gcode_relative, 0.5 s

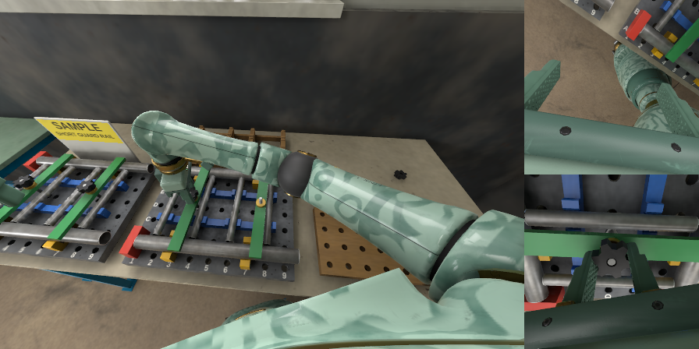R 455 107 107, 0 1 -100, -100 7 0, 34. L 347 332 327, 0 -1 -100, 0 -100 1, 110. Base. Head -15 51. Camera 140 -20 524, 61 -16 -77, -26 -97 0

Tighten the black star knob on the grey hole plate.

T1 G91 G1 X-0.6 Y0.2 Z-0.2 A-0.2 B0.4 C-55.3 S0.0
